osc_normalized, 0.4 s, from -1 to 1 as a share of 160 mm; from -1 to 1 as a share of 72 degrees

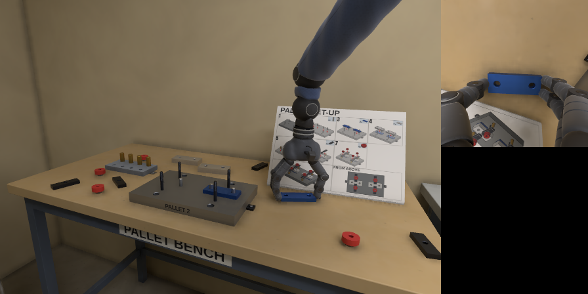R 611 -707 885, 0 0 -100, -10 99 0, 102, tips 0 -63 177, 15 62 178, -15 62 178. Base. Camera -187 -543 1239, 96 10 -26, 10 -99 1

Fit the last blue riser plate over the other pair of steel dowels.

[-0.006, 0.205, 0.357, 0.000, -0.001, -0.055, -0.15, 0.000, 0.000, 0.000, 0.000, 0.000, 0.000, 0.000, 0.000, 0.000, 0.000, 0.000, 0.000]
